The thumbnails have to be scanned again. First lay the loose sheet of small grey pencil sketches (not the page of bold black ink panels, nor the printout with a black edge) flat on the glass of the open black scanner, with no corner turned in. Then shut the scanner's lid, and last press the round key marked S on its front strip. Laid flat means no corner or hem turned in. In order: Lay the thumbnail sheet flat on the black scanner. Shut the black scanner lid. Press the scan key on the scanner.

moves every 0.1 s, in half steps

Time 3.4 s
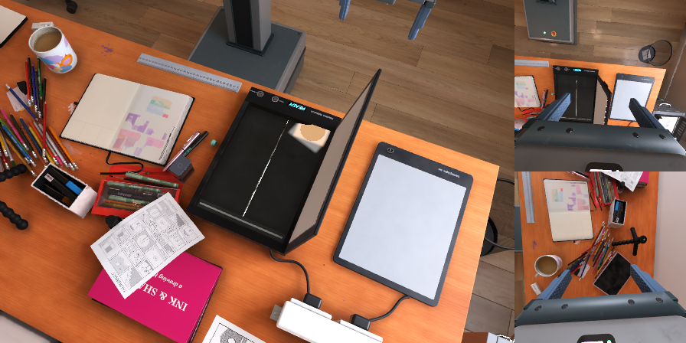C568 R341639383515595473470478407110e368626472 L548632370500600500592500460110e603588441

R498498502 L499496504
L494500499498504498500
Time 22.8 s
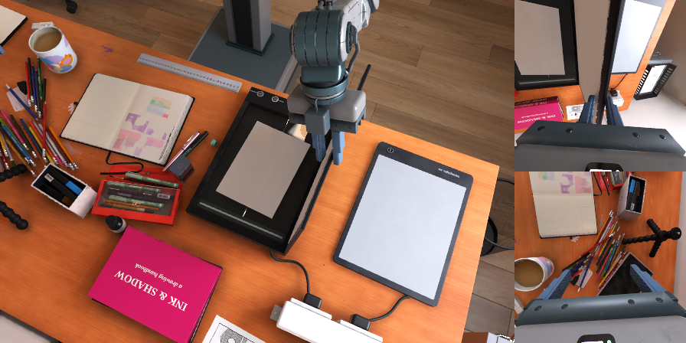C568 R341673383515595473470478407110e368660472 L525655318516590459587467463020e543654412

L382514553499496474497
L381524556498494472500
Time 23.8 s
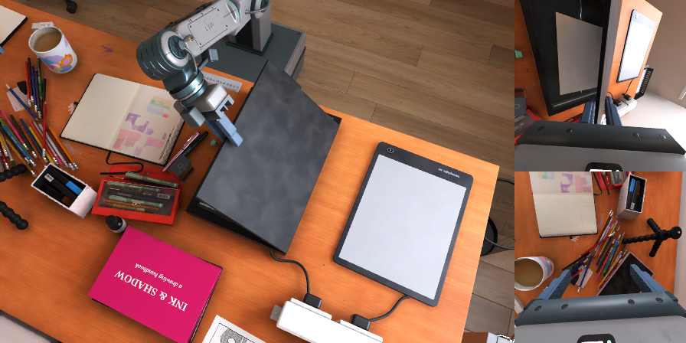C568 R341673384515595473470478407110e368660472 L482679337553576461570436470017e487671435

L443610532503490475505
L454606526504490479500
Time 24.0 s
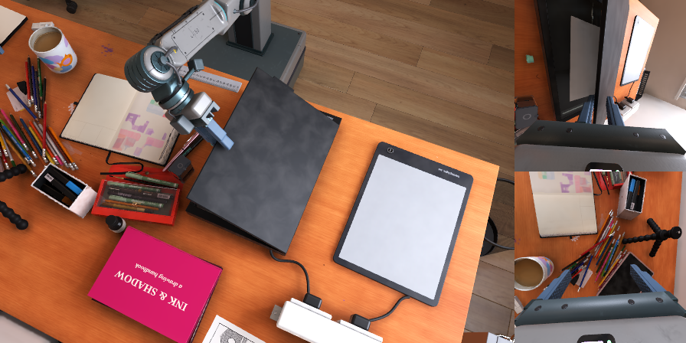C568 R341673384515595473470478407110e368660472 L477688340559572463566431471022e482671439

L464598522503490483500
L475582516501492485500
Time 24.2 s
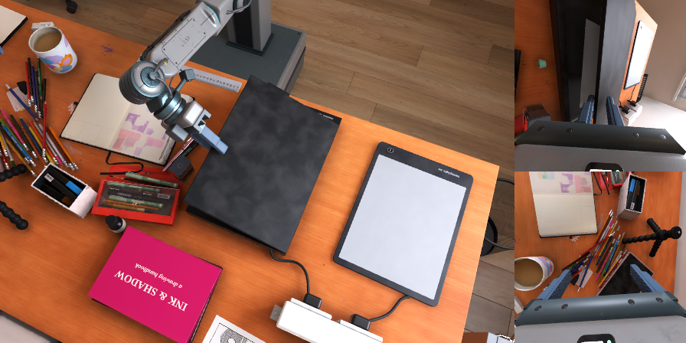C568 R341673383515595473470478407110e368660472 L473697341564568466563427473022e479671440

L482568512502492489500
L488552511502494491500
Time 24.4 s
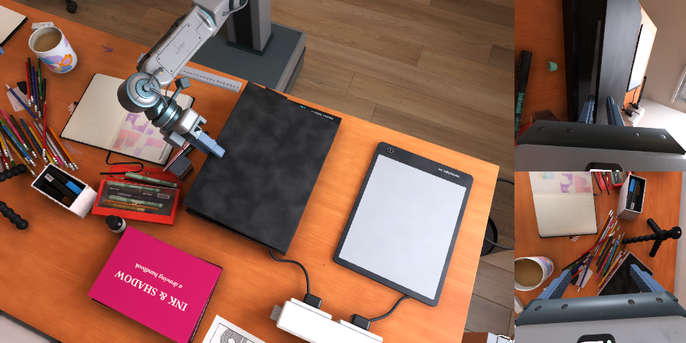C568 R341673383515595473470478407110e368660472 L471703342568566468560425474022e477670440

L489540508501496494500
L488526509
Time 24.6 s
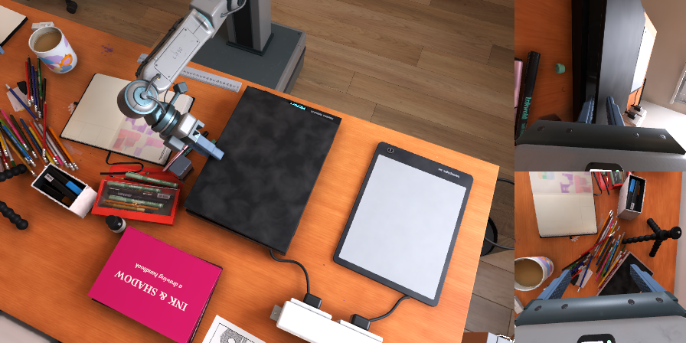C568 R341673383515595473470478407110e368660472 L470707343570565469559424474022e477669439

L482514510500498498496
L479500515
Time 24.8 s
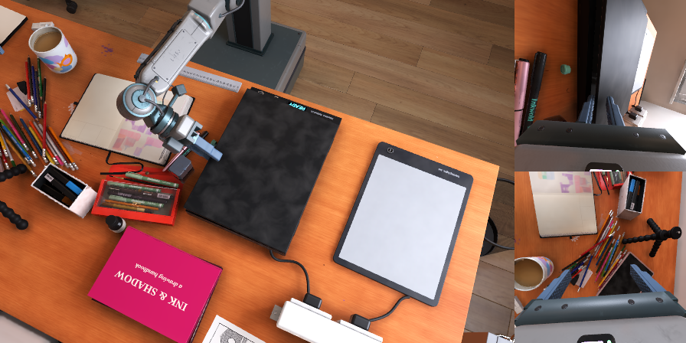C568 R341673383515595473470478407110e368660472 L469709343570564469559423475022e476669439

L482486520500500502478
L496472531503502505500
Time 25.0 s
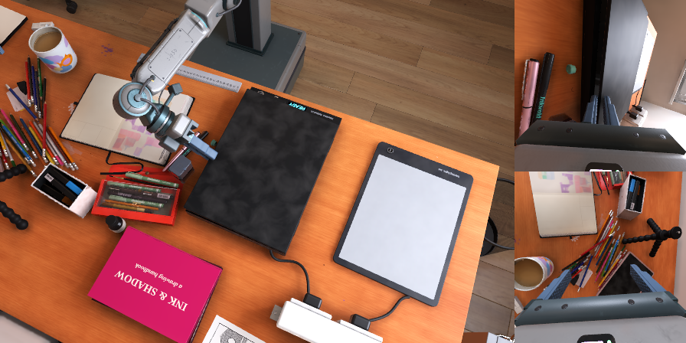C568 R341673383515595473470478407110e368660472 L467708344571564469559423475010e474668440

L516462546507504513500
L545468568511506524500
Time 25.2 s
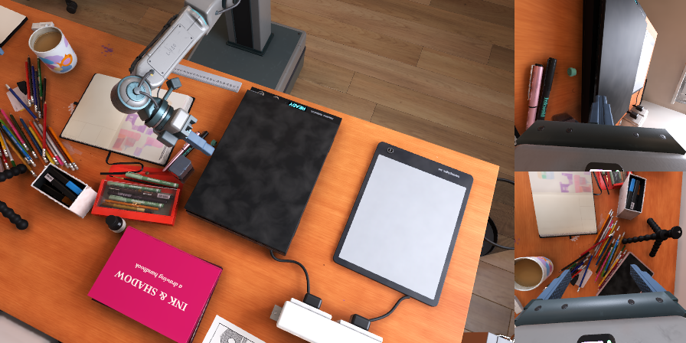C568 R341673383515595473470478407110e368660472 L467706347569566470560425473000e475670443

L566482580518510535500
L577502586521512541500
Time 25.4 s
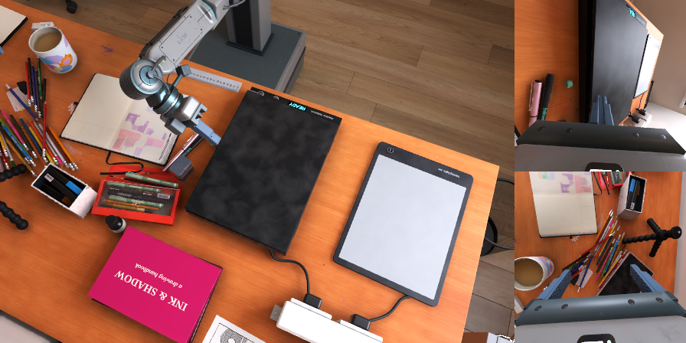C568 R341673384515595473470478407110e368660472 L472704354562573471566432468000e479675450

L574514581520514539500
L556526564514510530500
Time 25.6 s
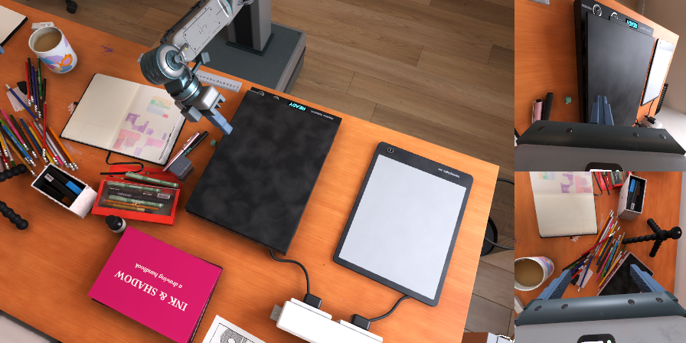C568 R341673384515595473470478407110e368660472 L478705361551582473572442462000e487680456

L536532544510506518500
L517534525
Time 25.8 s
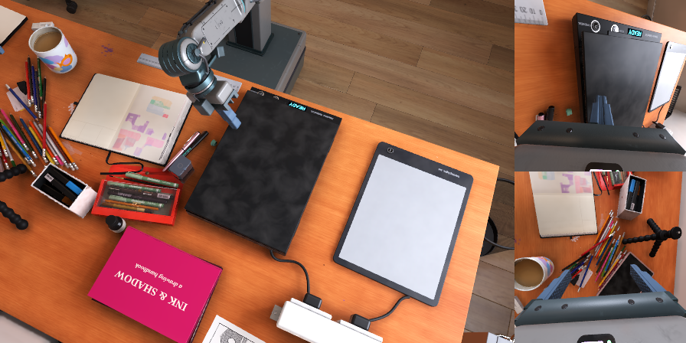C568 R341673384515595473470478407110e368660472 L482707365545586475575448458000e492683459

L507532513
L504528507
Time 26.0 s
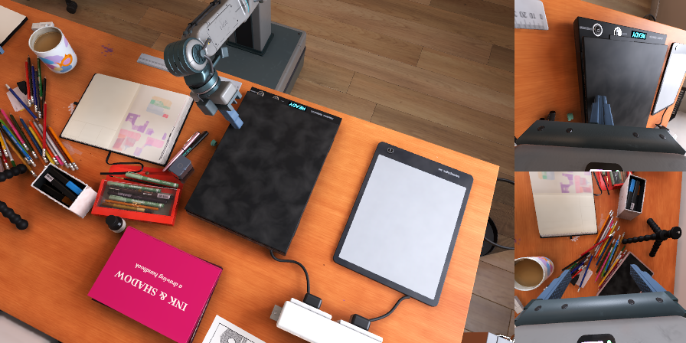C568 R341673384515595473470478407110e368660472 L482710366544586475575450458000e494683460

L504526507
L504512507
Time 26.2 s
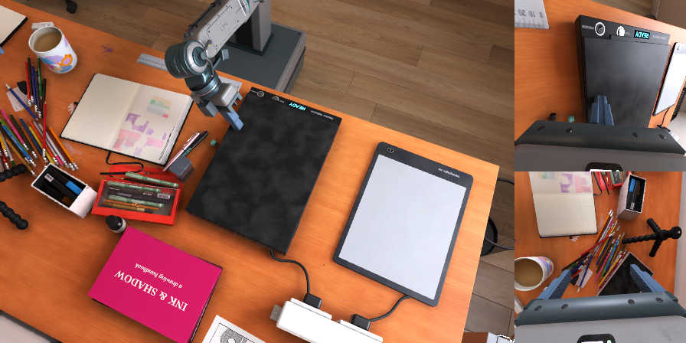C568 R341673383515595473470478407110e368660472 L482711366544586475575450458000e494683461

L506502509502500500500
L514486519
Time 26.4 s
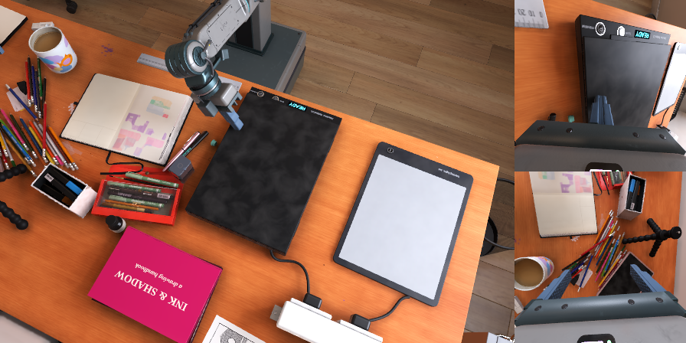C568 R341673384515595473470478407110e368660472 L482711366544586474575449458000e494683461

L525468534
L550462555502502502500
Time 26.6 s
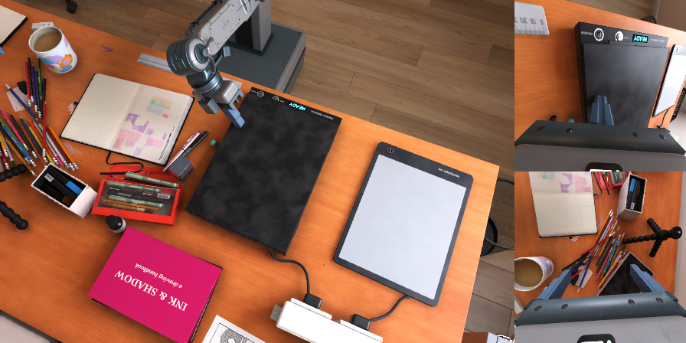C568 R341673383515595473470478407110e368660472 L484710368544586475575450458000e495684463

L570464573503504504500
L588478590503504505500
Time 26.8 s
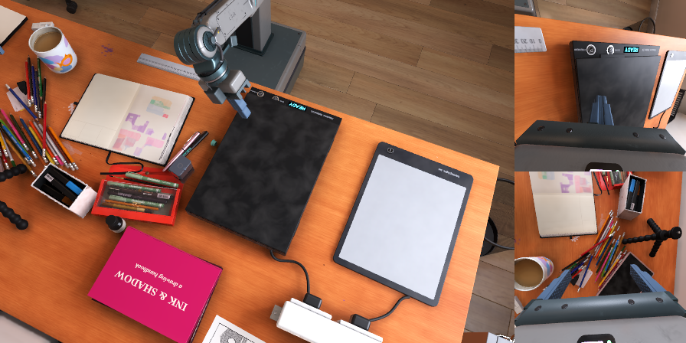C568 R341673383515595473470478407110e368660472 L489707373543587475575451457000e499686467

L591488595503504505500
L581492583503504505500
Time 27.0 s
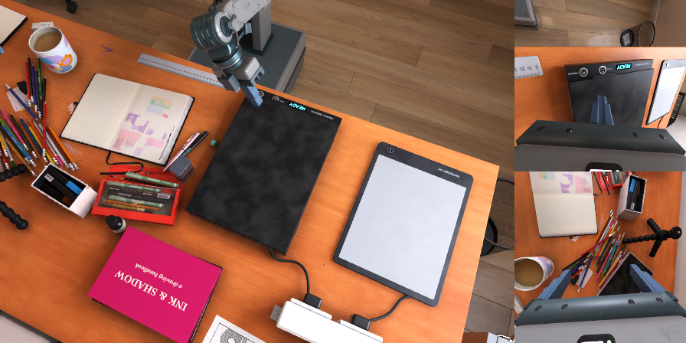C568 R341673384515595473470478407110e368660472 L494706379541588475576452456000e507688473

L560494563503502504500
L536496537
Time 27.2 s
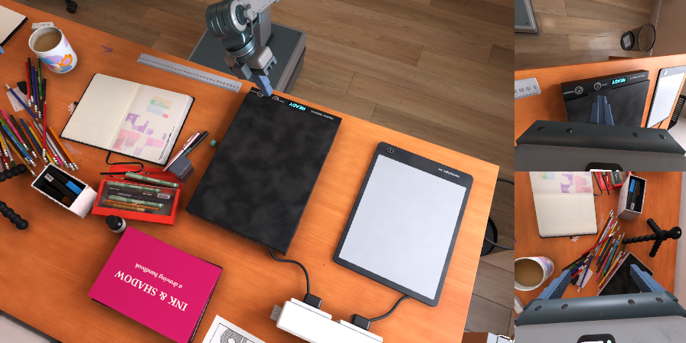C568 R341673384515595473470478407110e368660472 L502705387539589476576454454000e514689478

L518498519
hold
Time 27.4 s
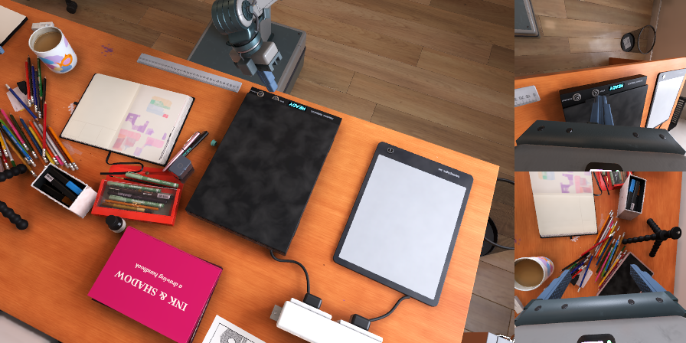C568 R341673384515595473470478407110e368660472 L504705389539589476576454454000e516689479

hold
hold
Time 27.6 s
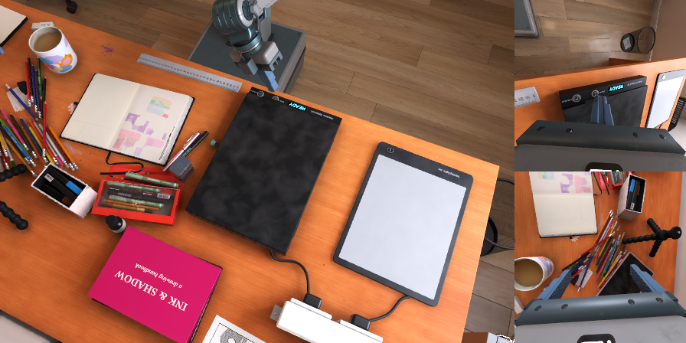C568 R341673383515595473470478407110e368660472 L504705389539589476576454454000e517689479

hold
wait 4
L504510499
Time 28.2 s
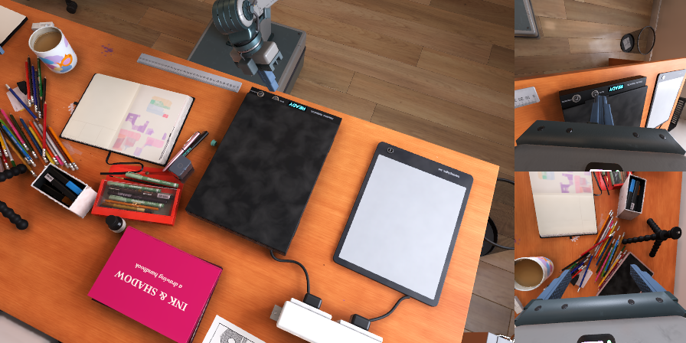C568 R341673383515595473470478407110e368660472 L504705389539589476576454454000e517689479

L508520498
L512534498502502502500
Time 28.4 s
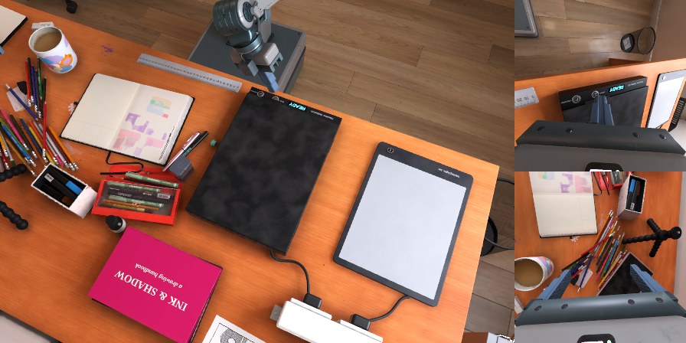C568 R341673383515595473470478407110e368660472 L504706389539589476576454454000e518689480

L513538495
L512536498
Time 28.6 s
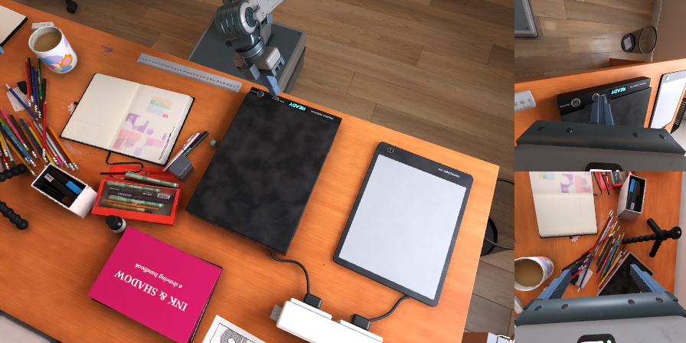C568 R341673383515595473470478407110e368660472 L505709389539589477576455453000e520689480

L508528498
L506518501
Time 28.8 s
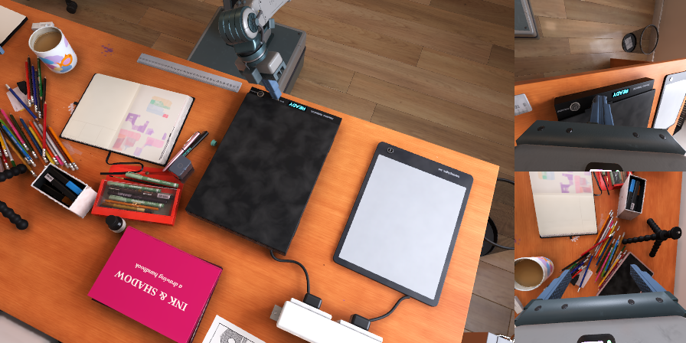C568 R341673383515595473470478407110e368660472 L506713388539589477576455453000e521689480

hold
L500498502
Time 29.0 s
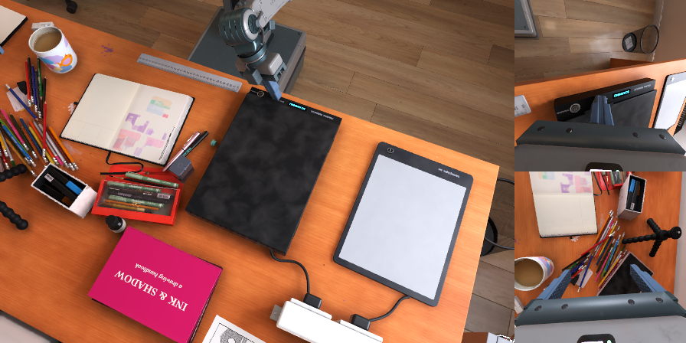C568 R341673384515595473470478407110e368660472 L506713388538589477576455453000e521689480

L496486503
L491462508500502500500
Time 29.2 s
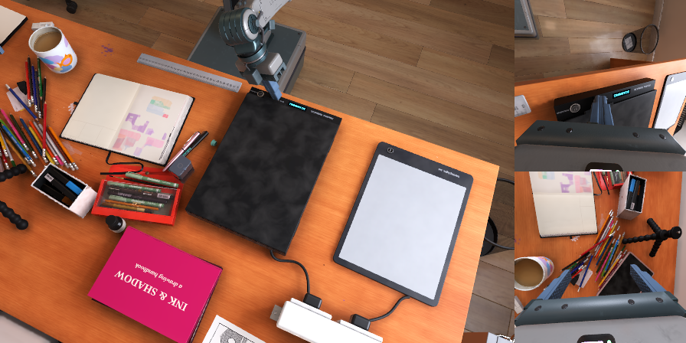C568 R341673384515595473470478407110e368660472 L506713388539589477576455453000e521689480

L486438513498508498540
L486418521498518498540
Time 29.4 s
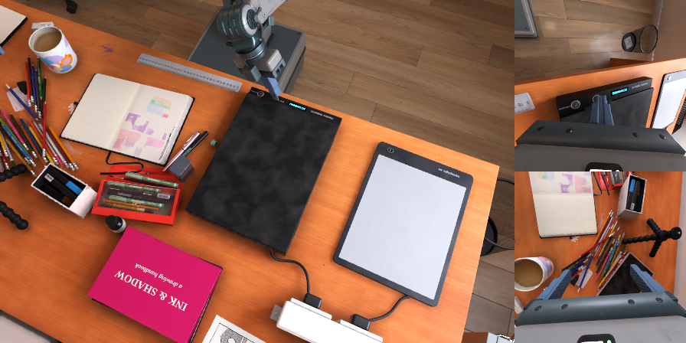C568 R341673383515595473470478407110e368660472 L505709389538589476575455452000e519689480

L485410528497530496540
L489408533497538495540
